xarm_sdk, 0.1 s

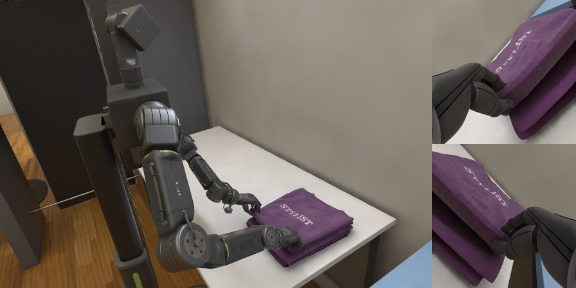R 414 -296 71, 25 7 -96, 93 27 26, 2, tips 18 35 103, 19 52 106, 3 48 105, -10 43 103, -24 44 92. L 394 -86 70, 27 -4 -96, -95 14 -27, 4, tips 13 -34 103, 18 -51 106, 3 -51 105, -11 -48 103, -23 -47 92. Base. Camera 0 -894 804, 29 87 -41, 92 -36 -12
right.set_servo_cartesian([414.3, -296.5, 70.7, 164.8, -0.1, 106.3])
right.set_gripper_position(20)
right.move_thumb(18.5, 35.3, 103.2)
right.move_index(19.1, 51.5, 106.2)
right.move_middle(2.9, 48.1, 105.0)
right.move_ring(-10.4, 42.9, 102.6)
right.move_little(-23.5, 44.5, 91.7)
left.set_servo_cartesian([394.3, -86.1, 70.4, -164.4, 0.1, -98.0])
left.set_gripper_position(43)
left.move_thumb(12.9, -34.1, 103.3)
left.move_index(18.4, -50.7, 105.7)
left.move_middle(2.9, -50.7, 104.8)
left.move_ring(-11.5, -47.9, 102.8)
left.move_little(-23.3, -46.6, 91.8)
base.move(0.0, 0.0, 0.0)

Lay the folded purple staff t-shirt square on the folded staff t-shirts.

right.set_servo_cartesian([410.0, -297.8, 65.8, 164.4, -0.2, 106.3])
right.set_gripper_position(0)
right.move_thumb(16.5, 55.6, 93.1)
right.move_index(17.0, 34.7, 99.6)
right.move_middle(3.7, 42.3, 102.3)
right.move_ring(-10.3, 43.1, 102.4)
right.move_little(-23.4, 44.9, 91.7)
left.set_servo_cartesian([390.8, -87.1, 66.8, -164.3, 0.2, -98.0])
left.set_gripper_position(0)
left.move_thumb(15.6, -55.7, 92.9)
left.move_index(16.5, -36.4, 100.5)
left.move_middle(3.4, -45.4, 103.0)
left.move_ring(-11.0, -44.9, 101.7)
base.move(0.0, 0.1, 0.0)
